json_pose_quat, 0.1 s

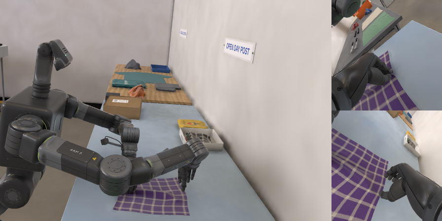R 614 -111 60, 0 0 -100, 5 100 0, 45, tips 15 17 125, 21 77 126, 4 77 125, -13 77 121, -28 79 110. L 379 -106 20, 0 0 -100, 1 100 0, 0, tips 14 -37 125, 23 -48 125, 4 -50 126, -12 -47 122, -28 -49 109. Base. Camera 368 -1181 674, 13 95 -28, 99 -11 10
{"right": {"position": [0.614, -0.111, 0.060], "rotation": [0.001, -0.027, -1.000, -0.002], "gripper": 0.045, "thumb": [0.015, 0.017, 0.125], "index": [0.021, 0.077, 0.126], "middle": [0.004, 0.077, 0.125], "ring": [-0.013, 0.077, 0.121], "little": [-0.028, 0.079, 0.110]}, "left": {"position": [0.379, -0.106, 0.020], "rotation": [0.002, -0.006, -1.000, -0.002], "gripper": 0.000, "thumb": [0.014, -0.037, 0.125], "index": [0.023, -0.048, 0.125], "middle": [0.004, -0.050, 0.126], "ring": [-0.012, -0.047, 0.122], "little": [-0.028, -0.049, 0.109]}, "base": [0.000, 0.000, 0.000]}

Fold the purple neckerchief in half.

{"right": {"position": [0.613, -0.104, 0.046], "rotation": [0.001, -0.016, -1.000, -0.002]}, "left": {"position": [0.380, -0.106, 0.020], "thumb": [0.017, -0.055, 0.119], "index": [0.020, -0.039, 0.121], "middle": [0.004, -0.045, 0.123], "ring": [-0.013, -0.047, 0.122]}}
